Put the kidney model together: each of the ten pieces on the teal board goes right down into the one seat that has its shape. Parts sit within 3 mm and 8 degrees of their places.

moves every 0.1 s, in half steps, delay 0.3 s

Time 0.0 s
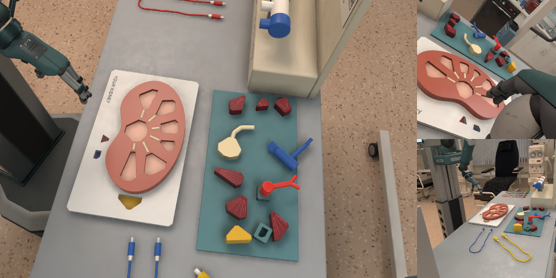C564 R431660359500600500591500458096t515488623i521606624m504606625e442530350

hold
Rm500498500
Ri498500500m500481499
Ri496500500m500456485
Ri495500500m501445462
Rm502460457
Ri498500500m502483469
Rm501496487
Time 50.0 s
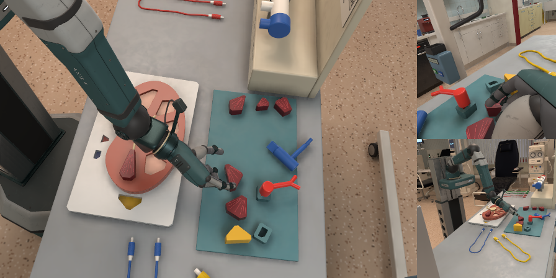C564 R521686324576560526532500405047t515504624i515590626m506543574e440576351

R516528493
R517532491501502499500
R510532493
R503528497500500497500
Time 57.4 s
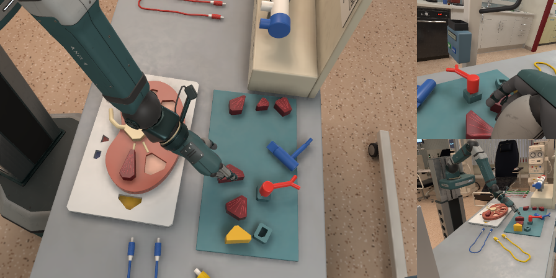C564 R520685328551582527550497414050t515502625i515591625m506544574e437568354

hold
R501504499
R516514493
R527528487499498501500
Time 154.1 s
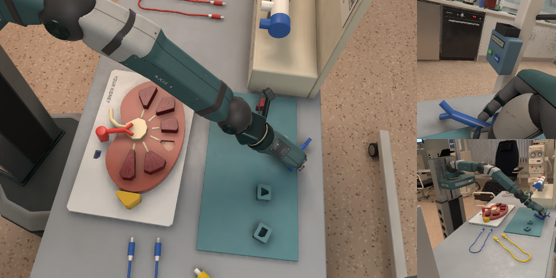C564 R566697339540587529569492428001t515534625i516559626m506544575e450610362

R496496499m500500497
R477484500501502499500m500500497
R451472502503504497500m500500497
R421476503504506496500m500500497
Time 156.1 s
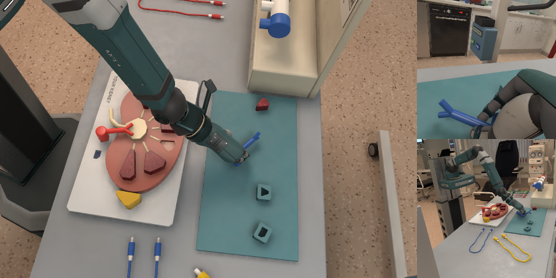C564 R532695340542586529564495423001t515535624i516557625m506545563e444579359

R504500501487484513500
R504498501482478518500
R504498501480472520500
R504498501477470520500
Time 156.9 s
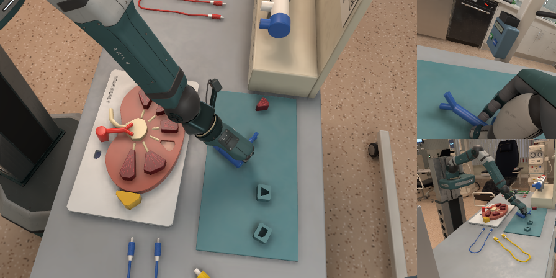C564 R532696340521596521579496439001t516535625i516557625m506545563e444579360

R503500506476468510500
R501500504476468510500
R501500504476466507500
R501500504475466506500
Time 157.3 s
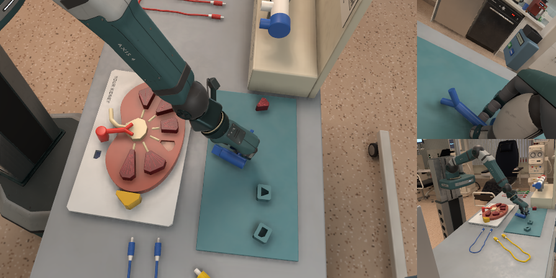C564 R533696340508599507591495459001t516535625i516557625m506545563e445579361

R500500506475468503500
R499500504475468503500
R499500504473468501500
R499500504473468501500
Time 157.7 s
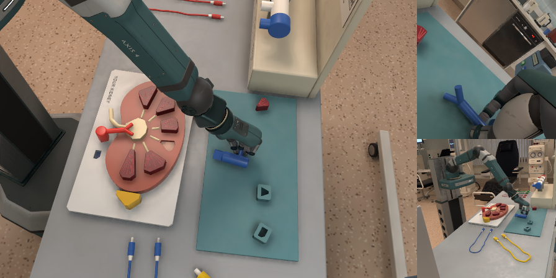C564 R533696340503600491598495483001t516535624i516557625m506545563e445580362

R499502504473470499500
R496502504470470496500
R496502504470470493500
R496502504470472493500
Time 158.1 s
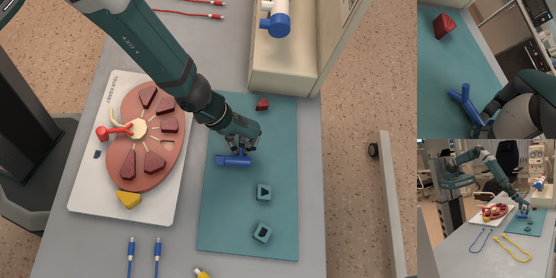C564 R533696341506596473600495507001t516535624i516557625m506545563e445579364

R496504504469474492500
R496504504469476489500
R497504503470478487500
R496504501475482489500
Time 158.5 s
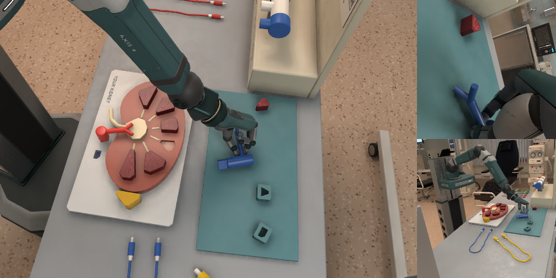C564 R533696341518588456596495529000t516536624i516557625m506545563e445579365

R496502501479486490500t499510497m500500499
R497502500487492496500
hold
R500500500500500500500
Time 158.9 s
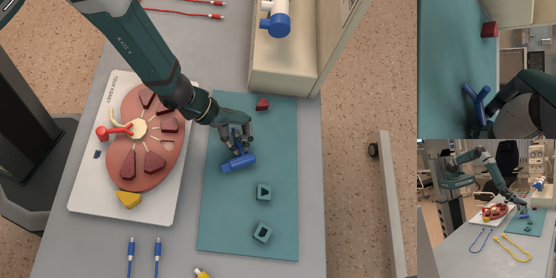C564 R532697341532576443589495545000t516536624i516557625m506545563e446580366

hold
hold
R500502500t500505499i500495499
Rt501500500i500501500
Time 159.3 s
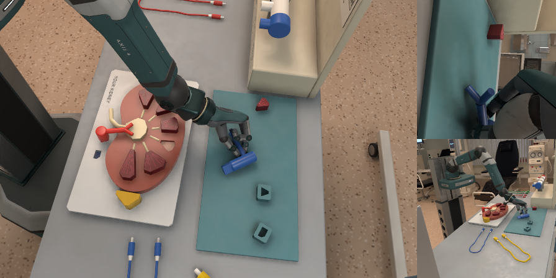C564 R532697341536572440588496548000t515537624i516556625m506545563e446581366

R500498500t500498500i500502500
R500492500t500495500i500504500
R499478499t500492500i499508500m500500502
R499468499t500493500m500497504
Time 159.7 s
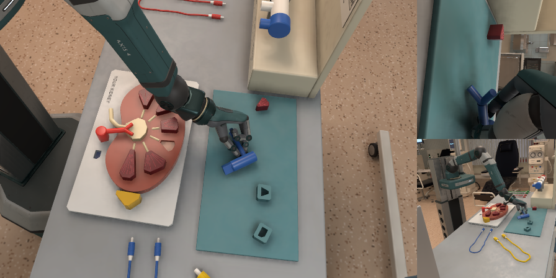C564 R532697341536572440588496548000t515537624i516557625m507545563e447581366

R500474500i499505500m500500505
R500490500m500498505
Rm500500507
hold
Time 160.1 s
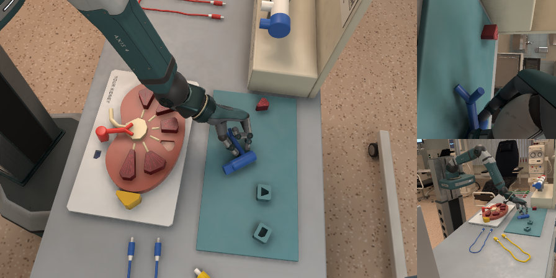C564 R532693341536572440588496548009t515530624i516563625m507544565e445578366

R499498499501502499500t500494500i500505500
R499494496516510499500t500493500i500506500m500501502
R499492493530522499500
R496488490542534497500i500503500
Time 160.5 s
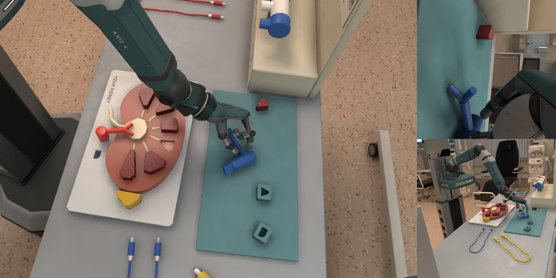C564 R532692341536572440588496548011t515528624i515566625m507543572e445577366

R494488489552542496500
R493488487555546496500
R494488486555548496500
R493488484555548496500
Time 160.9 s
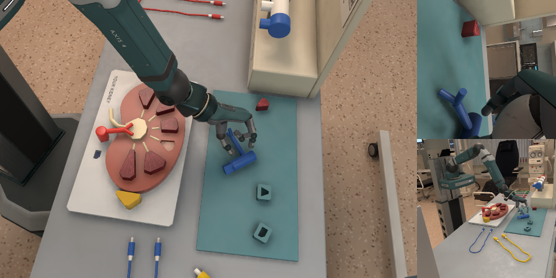C564 R532691340529581450593487534021t515521624i515572625m507544574e444575365

R493488484555550496500
R491488486554552494500
R491490486554552494500
R489492486551552494500
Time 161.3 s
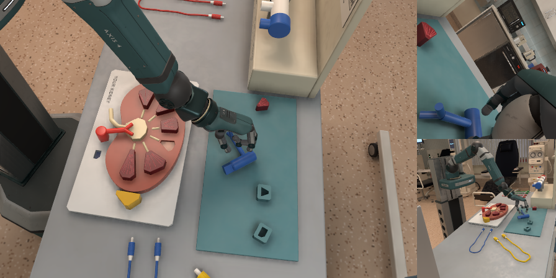C564 R529689338519596482597479488022t515521624i515573625m507544574e442572362

R489492486551552494500
R489492486549554493500
R489492486549554493500
R487492484548554494500
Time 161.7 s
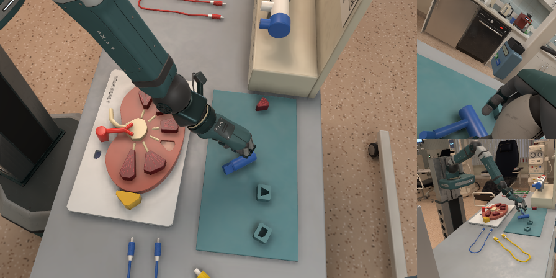C564 R528687337521598508586486452022t515521624i515573625m507544574e440570360

R487494487544550496500
R489496492535542496500
R493496493527532496500
R496496496514518497500
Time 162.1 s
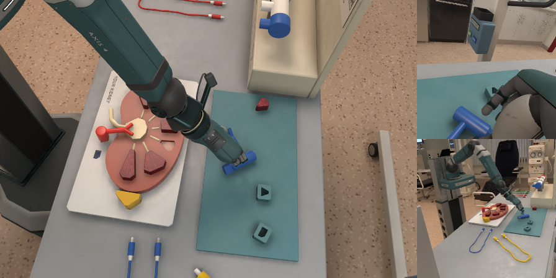C564 R526685335533589531561505421022t515521624i515573625m507544574e439568358

R497498497506506500500
hold
hold
R516520493501504496500
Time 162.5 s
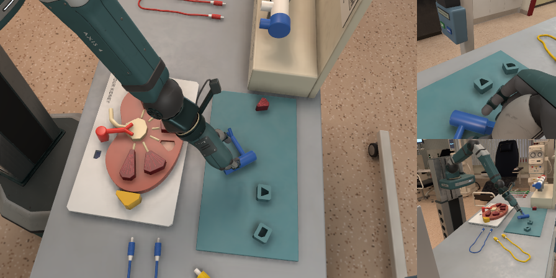C564 R525684334544581539541521411022t515521624i515573625m507544574e438567358

R528540489503508489500
R528550489503508489500
R518546493501506493500
R507538496
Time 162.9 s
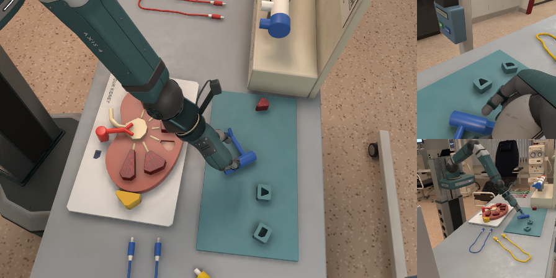C564 R526685334545581539540521411022t515521624i515573625m507544574e438568357

R501532496
R500520497
hold
R499502501500500500500
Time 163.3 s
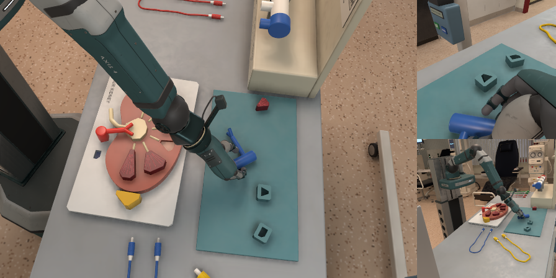C564 R531695332550577538537521410022t515521624i515573625m507544574e443580356

hold
Rt500505500i499496500
hold
Rt500505500i500496500
Rt500504500i500495500
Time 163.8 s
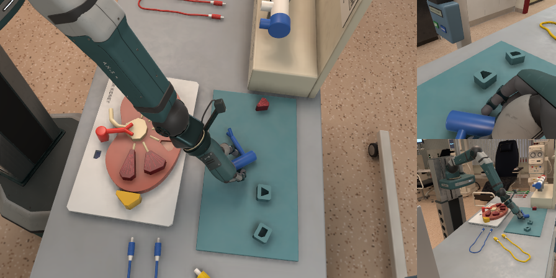C564 R531697332551577538537520409021t515521624i516572625m507544574e443580355

Rt500504500
Rt500501500i499500500
Rt500503499i500497499
Rt500507498i501493498m500500497
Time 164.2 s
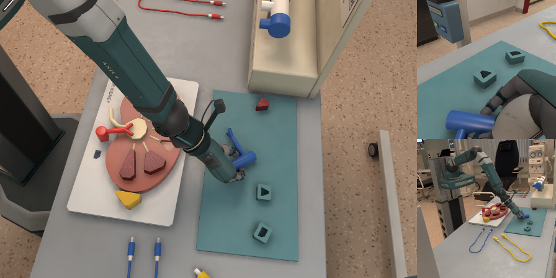C564 R530697332551577538537520409014t515527624i515567625m507544574e443580355

Rt501510497i502490497
R503500500497492508500t500506499i501494499m500500497
R506498500492484517500t500503499i500497499m500500497
R506496500489476523500m500500497
R506498500487472524500m500500497
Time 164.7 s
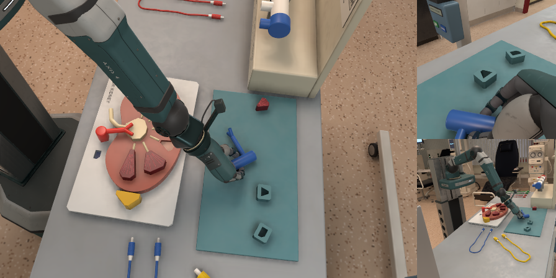C564 R530697332551577538537521409011t515528624i515565625m507544572e443580356

R506498500486470525500
R506498500486468523500
R507498501486466520500
R507498501486466520500
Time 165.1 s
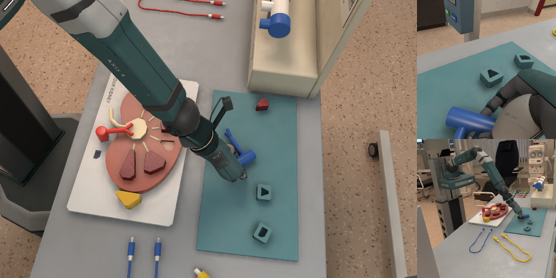C564 R531697332533586539548520414012t516527624i515566625m507544568e443580356

R506498503486464517500
R506498503484464516500
R504498504484464513500
R504498501486462511500
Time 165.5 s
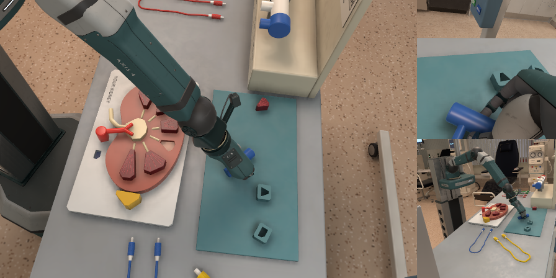C564 R531697332510593534564520426012t516527624i515566625m507544567e444583356

R504498501484462510500
R504500504484462510500
R503500506486462509500
R501500504484462507500
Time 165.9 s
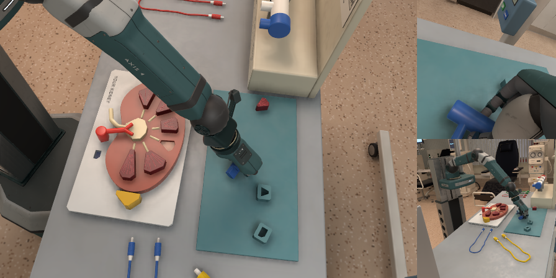C564 R531696332493597524579520443012t516527624i515566625m507544567e445585356

R501500504484462507500
R501500504484462504500
R501500504483462503500
R500500506483462503500
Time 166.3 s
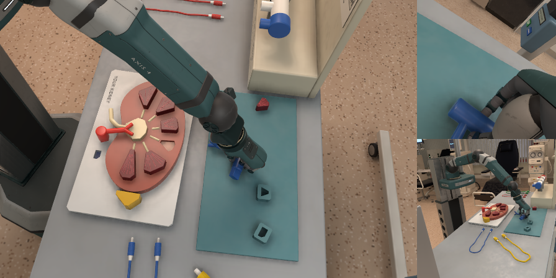C564 R532697333482598510591520464012t516528624i515566625m507544567e446587357

R500500506483462503500
R500500506482462501500
R499500504483464500500
R497500506482464499500
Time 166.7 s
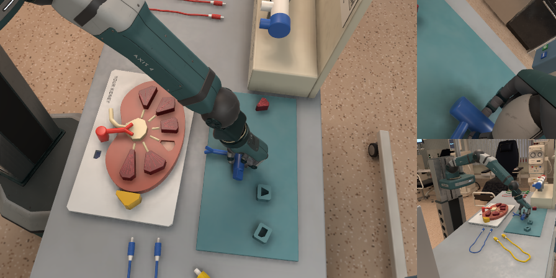C564 R532697333479597493597520488012t516528624i515566625m507544567e446587359

R497502506480464497500
R497502506479464496500
R496502504479464496500
R496502504477466494500
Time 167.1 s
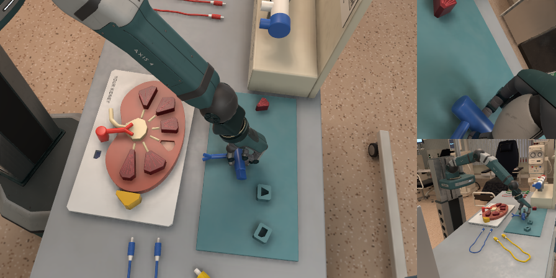C564 R532696333483595475597520511012t516528624i515566625m507544567e446586360

R496502504476466493500
R496502504476468490500
R494502503475470489500
R494502503475472486500
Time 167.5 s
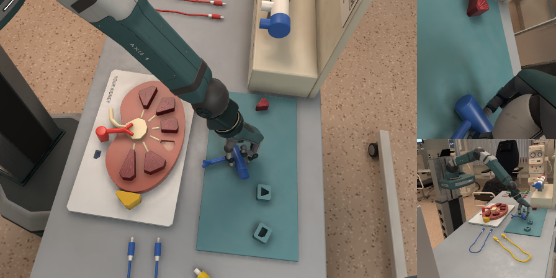C564 R531697333495590457592520532012t516528624i515566625m507544567e446583362

R494504503473472485500
R494504503473474485500
R494504503476480485500t499503500
R496504501482486487500
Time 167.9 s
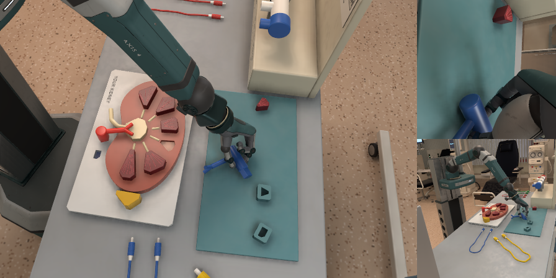C564 R531697334513581442585520548012t515528624i515566625m507544567e445580363

R497502500489492492500
R499496499
R500468500501500499500
R503438500506504497500
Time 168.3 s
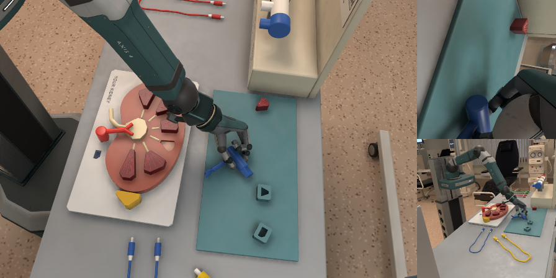C564 R531697334531568433579521557012t515527624i515566625m507544567e446580363

R510426499516516490500t500505499i501496500
R516436496527526482500t500504499
R521462493534532477500t500505499i501495499m500500499
R521484493537532474500t501506499i501494499m500500498
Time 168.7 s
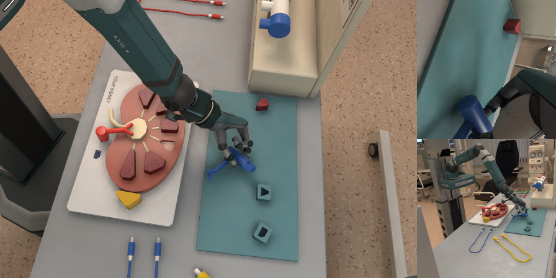C564 R531691334532566432580519557012t514527624i515566625m507544567e444575364

R521496493537532474500t501507498i501493498m500500498
R521498493538532473500t501508498i501492498m500501497
R520498494538530473500t501509498i501491498
R518498493540528472500
